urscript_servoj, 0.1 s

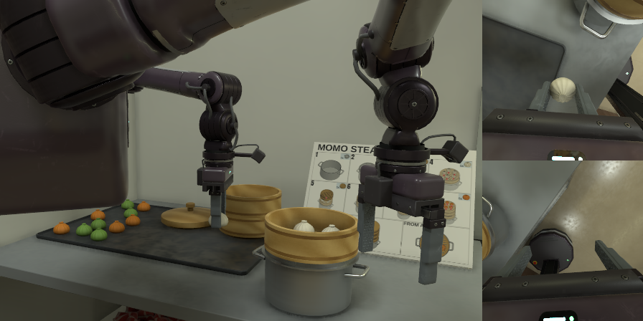R joints 113 39 -116 105 -75 14 154, 473 -176 183, 0 0 -100, 0 -100 0, 110. L joints 94 67 -102 125 -82 -4 -63, 372 260 127, 0 0 -100, -51 -86 0, 41. Torso joints 765. Base. Camera 61 -628 400, 37 92 -15, 93 -38 1
servoj([1.9763, 0.6815, -2.0276, 1.8407, -1.3004, 0.2472, 2.6921]) # right
rq_move(0) # right
servoj([1.6405, 1.1643, -1.7795, 2.1852, -1.4303, -0.0643, -1.0954]) # left
rq_move(160) # left
set_torso([0.765])
set_base([0.000, 0.000, 0.0000])

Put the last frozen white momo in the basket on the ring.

servoj([1.9793, 0.6822, -2.0263, 1.8416, -1.3031, 0.2503, 2.6922]) # right
servoj([1.8460, 1.0103, -1.8819, 2.1584, -1.4215, 0.0758, -0.9946]) # left
rq_move(182) # left
set_torso([0.764])
